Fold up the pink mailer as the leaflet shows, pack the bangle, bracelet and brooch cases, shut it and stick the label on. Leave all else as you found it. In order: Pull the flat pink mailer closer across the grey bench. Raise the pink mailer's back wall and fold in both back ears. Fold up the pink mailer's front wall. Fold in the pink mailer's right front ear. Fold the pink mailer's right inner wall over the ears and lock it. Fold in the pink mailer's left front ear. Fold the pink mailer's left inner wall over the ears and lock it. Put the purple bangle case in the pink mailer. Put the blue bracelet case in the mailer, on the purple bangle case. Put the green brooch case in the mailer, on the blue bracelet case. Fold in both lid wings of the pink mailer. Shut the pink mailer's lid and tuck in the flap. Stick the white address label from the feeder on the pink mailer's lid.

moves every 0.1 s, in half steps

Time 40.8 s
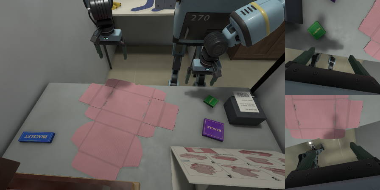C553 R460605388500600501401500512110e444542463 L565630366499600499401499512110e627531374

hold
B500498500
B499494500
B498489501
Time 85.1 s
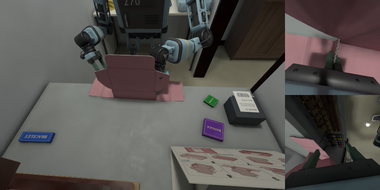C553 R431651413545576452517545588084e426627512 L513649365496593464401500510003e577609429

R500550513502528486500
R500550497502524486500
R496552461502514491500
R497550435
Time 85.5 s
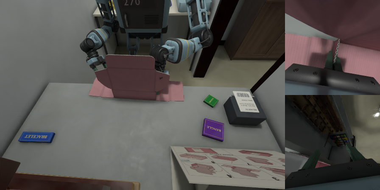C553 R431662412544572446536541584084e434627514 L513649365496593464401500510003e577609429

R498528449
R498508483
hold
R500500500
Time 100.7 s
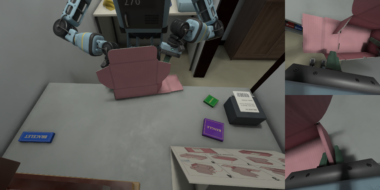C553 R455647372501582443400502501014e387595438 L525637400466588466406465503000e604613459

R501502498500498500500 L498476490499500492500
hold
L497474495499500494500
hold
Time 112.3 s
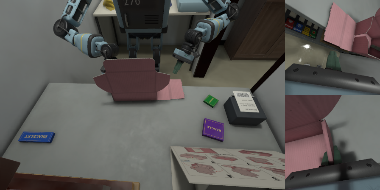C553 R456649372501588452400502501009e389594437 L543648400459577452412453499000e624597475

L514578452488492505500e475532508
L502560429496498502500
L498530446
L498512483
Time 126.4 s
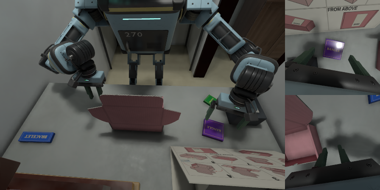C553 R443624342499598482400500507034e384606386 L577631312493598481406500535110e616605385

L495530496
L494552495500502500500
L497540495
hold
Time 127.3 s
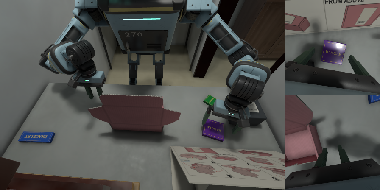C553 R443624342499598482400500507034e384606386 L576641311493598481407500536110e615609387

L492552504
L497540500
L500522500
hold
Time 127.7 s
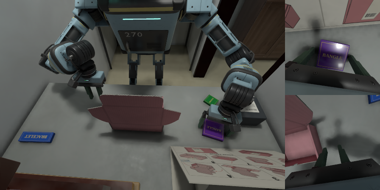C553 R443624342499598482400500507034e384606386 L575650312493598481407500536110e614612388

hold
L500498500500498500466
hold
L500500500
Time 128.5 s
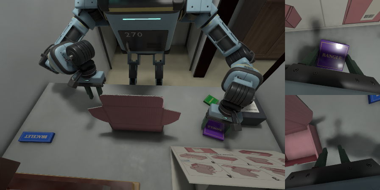C553 R443624342499598482400500507034e384606386 L575647312493598481406500535083e615611388

L500448503
hold
hold
hold
hold
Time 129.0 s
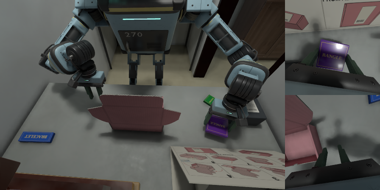C553 R443624342499598482400500507034e384606386 L575640312493598481406500535083e615609386

hold
L463486516500496500500
L425472531500492500500
L408466535500492500500e475500471
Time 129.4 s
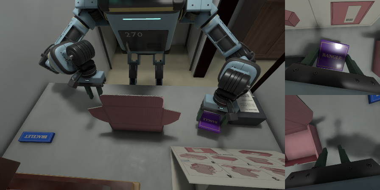C553 R443624342499598482400500507034e384606386 L564636316494598480405500531083e613610385

L410468536500492500500e483478465
L411468538500492500500e484464460
L411468538502490501500e478460455
L410470536502490501500e471454450
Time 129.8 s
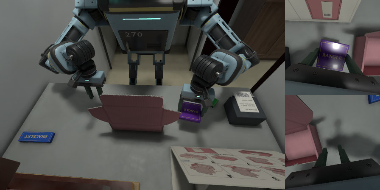C553 R443624342499598482400500507034e384606386 L544629325495598480403500524083e608604376

L409472534501492498500e464450446
L409474531500492500500e454448446
L407480527502490501500e446448447
L404486521502490501500e431454448
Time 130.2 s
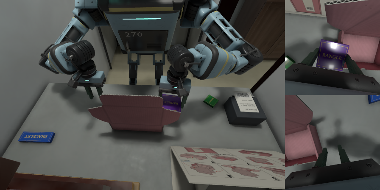C553 R443624342499598482400500507034e384606386 L523624331497598480401500517083e598592364

L401490516500490500500e423458451
L400496510500490500500e414474459
L400502507500490500500e406492469
L402510504500492500500
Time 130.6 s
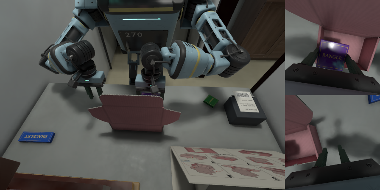C553 R443624342499598482400500507034e384606386 L501624333499598480400501510083e579587355

L411522504499492502500
L443556502
L479586500
L498590499
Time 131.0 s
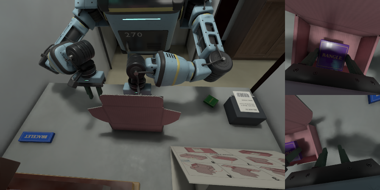C553 R443624342499598482400500507034e384606386 L490638333499598479400500507083e566593354

L501580498e505534512
L500558500
L500536500500500500516
L500516500
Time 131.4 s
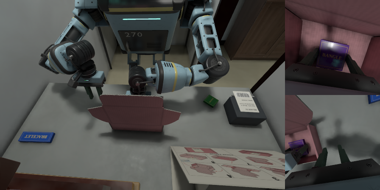C553 R443624342499598482400500507034e384606386 L491650333499598479400500507094e567599357

L500504500
L500500500
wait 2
R474512494502484501540e467478517 L500474500
R451524487502468501540e436456535 L500450500
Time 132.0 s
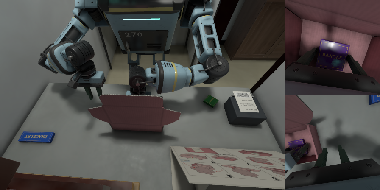C553 R441625342499598482400500502038e381604387 L491648333499598479400500507099e567598356

R438526484502462501537e436454543 L499440502
R439524483502462501500e451470540 L500442503
R441522480502462501500 L502442501
R443518478502462501500 L503444503
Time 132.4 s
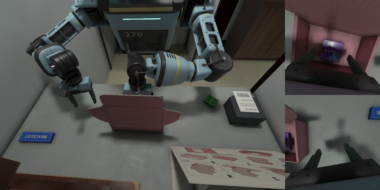C553 R427631338504599484404499473075e370597396 L491634334498598479400500507099e567592354

R442514472502462501500 L510446503
R442512470502462504500 L522452502e519458493
R443510468502462504500 L538468501e538454495
R443508468502462501500 L551482498503500500500e548470501
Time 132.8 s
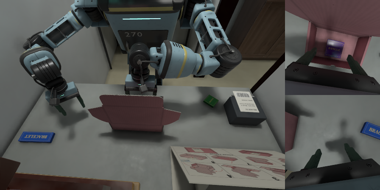C553 R414634331506599487415498447075e367594400 L495624334498598479400500507099e571584353

R443510468502464501500 L557494501
R442508467500464503500 L557494501
R443508468500462503500 L558496499
R443508468500462503500 L558496499503498500500
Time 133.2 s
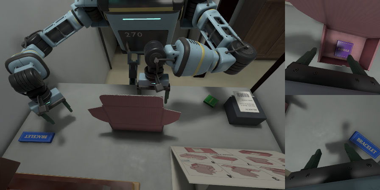C553 R401636324509599490434498425075e366592399 L508623334498598480400500507099e584583355

R444510467503462503500 L558496499
R444510467503462503500 L558496499
R443510468500462503500 L558496499
R443508468500462503500 L558496499501500498500
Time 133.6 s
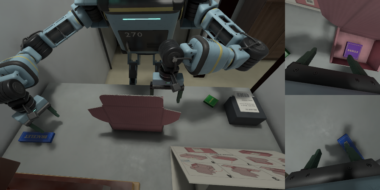C553 R389638317510599494458499409075e369591395 L521622334499598481400500506099e595583360

R443508468500462503500 L557496501503500500500
R444510467500462503500 L558496499e548488527
R444510467502462504500 L558496499
R448508469503464503500 L552496500
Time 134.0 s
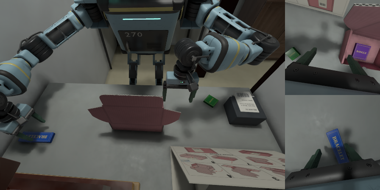C553 R376640309509600498486500401075e374589387 L534621334499598482400500506099e607581366

R469504482502478501500 L533498501
R490502494 L511498499
hold
hold
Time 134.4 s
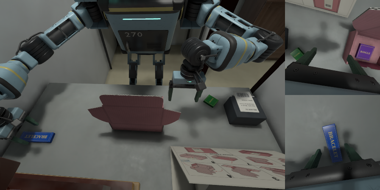C553 R372640307509600500496501400075e377587383 L538620334499598482400500506099e610581369

R503526497
R502550494
R501552496
R501538498
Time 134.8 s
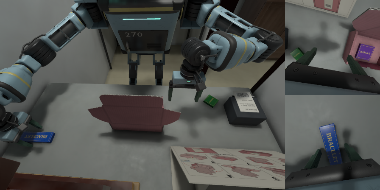C553 R372649306509600500495501400075e380590382 L538620334499598482400500506099e610581369

R500520500
hold
hold
R500500500500500500462
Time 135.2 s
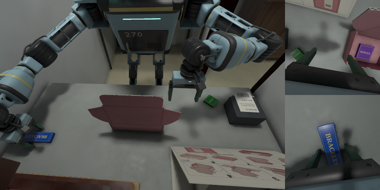C553 R372651306509600500495500400075e380591382 L538620334499598482400500506099e610581369

R500500500
hold
hold
hold
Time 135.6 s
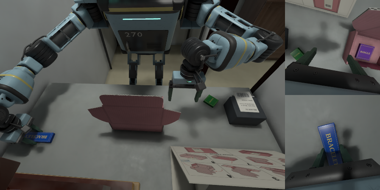C553 R372651306509600500495500400044e380591382 L538620334499598482400500506099e610581369

hold
R500492500
R500460500
R497432500
R497448500
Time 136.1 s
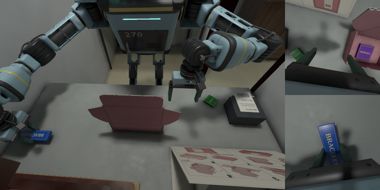C553 R372643306509600500495500400044e379588383 L538620334499598482400500506099e610581369

R500482500
hold
hold
R534492518e477504525
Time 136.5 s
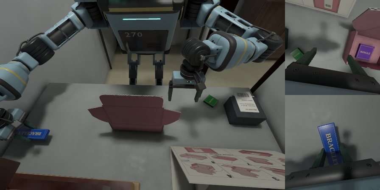C553 R372641306509600500495500400044e378588382 L538620334499598482400500506099e610581369

R569484536e460508545
R584480547500500500500
R588480548
R588480548
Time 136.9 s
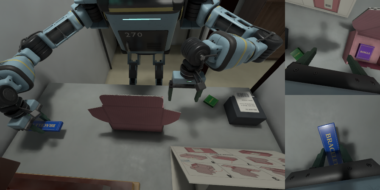C553 R389637315508600499495500400044e371590391 L538620334499598482400500506099e610581369

R588480548
R590480549
R590478549500502500500
R591480547
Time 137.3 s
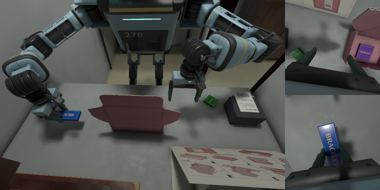C553 R409632326508600499495500400044e369591394 L538620334499598482400500506099e610581369

R589480546
R589480546e512502486
R591480547
R589480546e521498475
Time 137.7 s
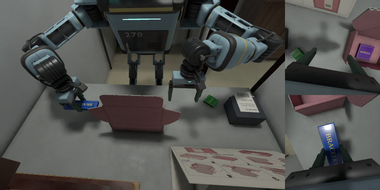C553 R428628336508600499494500400044e372592390 L538620334499598482400500506099e610581369

R591480544e523486470
R593482536e535488459
R599486525e544486451
R600492511e556486445
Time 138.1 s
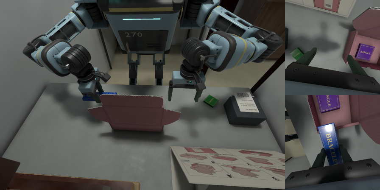C553 R449624344508600500494500400044e380590381 L538621334499598482400500506099e610581369

R601494498498502499500e569494446
R599500484e581502447
R598502473
R598504470
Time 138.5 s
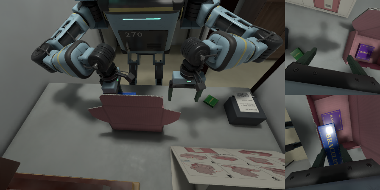C553 R471624341508600499494500400044e398589369 L538620334499598482400500506099e610581369

R595506467
R576532475
R551564483
R523580491
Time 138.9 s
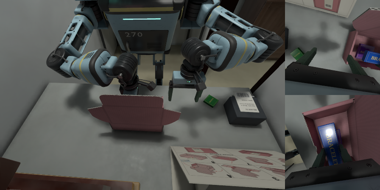C553 R488631336508600499493500400044e414592364 L538620334499598482400500506099e610581369

R507580498
R500564500
R498542499500500500515
R498520499
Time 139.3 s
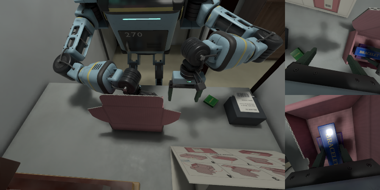C553 R489645335509600499494500400047e414599366 L538620334499598482400500506099e610581369

R500506500
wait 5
R498500499
hold
hold
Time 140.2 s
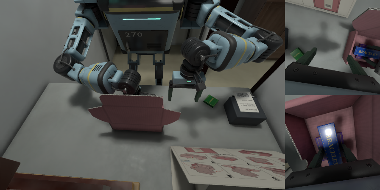C553 R489646335509600499494500400059e414599367 L538620334499598482400500506099e610581369

R499454502e498472490 L513506506500492500486
R497412500 L526512509500486500500
R492402504500504500500 L532514511500484500500
R484416507501508498500 L531514513500484500500
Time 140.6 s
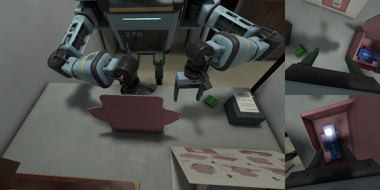C553 R488629336509600499491500400059e413592364 L544623336501598482400500496085e614582372

R470440508500520497500 L531512510500484500500
R460466513498530499500e458476507 L531512510500484500500
R453480516498536499500e447468510 L531514510498482499500
R452482517498536499500e449476514 L532514511498482499500
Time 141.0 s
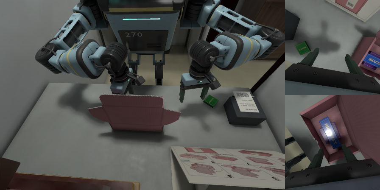C553 R478621338509599495468498405059e404586366 L551626338503598482401500483085e619583377

R452484517498536499500 L531514513500484500500
R450484516500536497500 L529514512500484500500
R449482517500536497500 L531514510501484498500
R449482517500536500500 L531512510501484498500
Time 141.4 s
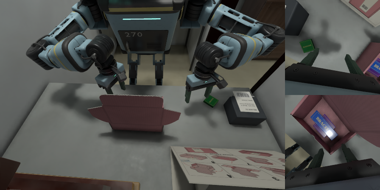C553 R467617342509599492443498418059e394584370 L558629341506598482404500471085e623583382

R450484516500534500500e455478522 L532512511498484499500
R452484514498534499500e450466526 L532514511498484499500
R451482511498536499500e457474527 L529514512500484500500
R450482510498536499500e460486529 L529512512500482500500
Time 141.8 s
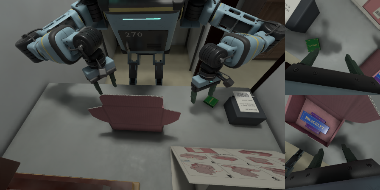C553 R456613346507599488423498436059e384579376 L565632343508598483409500459085e627583387

R449484505498536499500e463490529 L532514511500482500500
R449484502498536499500 L531514510500484500500
R450484497500536497500 L531512510498484499500
R450484495500534497500 L531512510498484499500
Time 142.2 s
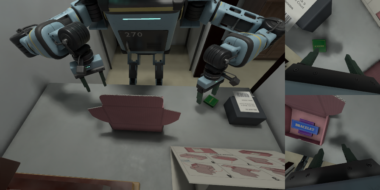C553 R445610346505599486408499460059e376577383 L572635346511598483415500447085e631582393

R450484492498534499500 L531514510500484500500
R449486489498536499500 L532514511500484500500
R449486486498536499500 L531514513500484500500
R449484483498536499500 L529512512500484500500
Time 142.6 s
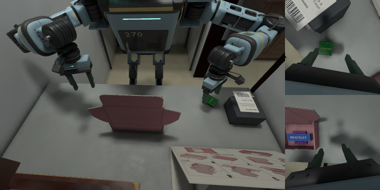C553 R434607343502599483401500486059e370576389 L579638348513598484422500437085e635581399

R449484483498536499500 L531512510498484499500
R453486487498532499500 L529512509498484499500
R471492491500520500500 L518508507500490500500
hold
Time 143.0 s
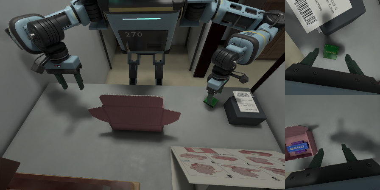C553 R426604340499599483400500506059e367574393 L584640350514598485428500430085e637580404

hold
hold
hold
hold
L503526503
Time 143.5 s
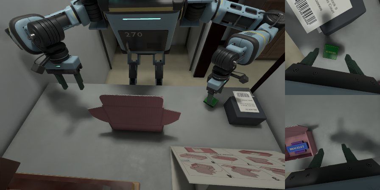C553 R426604340499599483400500506059e367574392 L584640350514598485428500430085e637580404

L506550505
L505550504
L502538501
L500520500
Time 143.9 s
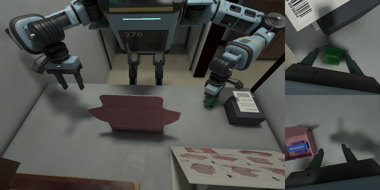C553 R426604340499599483400500506059e367574392 L584650351515598485428500431085e636583405

L500506500
hold
L500502500500498500461
hold
L500500500500500500500
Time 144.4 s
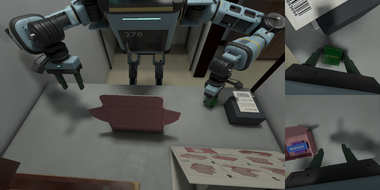C553 R426604340499599483400500506059e367574392 L584650351514598485429500430064e636583404

hold
hold
hold
L500480500500500500492
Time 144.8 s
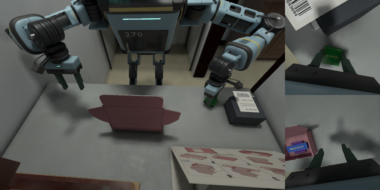C553 R426604340499599483400500506059e367574392 L584650351514598485428500430053e636583404

L499444502e504476501
L497438503
L499466502
hold
